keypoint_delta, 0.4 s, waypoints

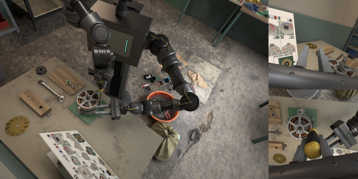R -51 676 481, 0 100 -1, 95 0 -31, 29. L -56 777 378, -99 -1 -16, -16 0 99, 24. Base. Camera 973, 15 81 56, 98 -18 0

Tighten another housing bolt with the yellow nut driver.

R503487500528500493472500507 L500500500 B500500500
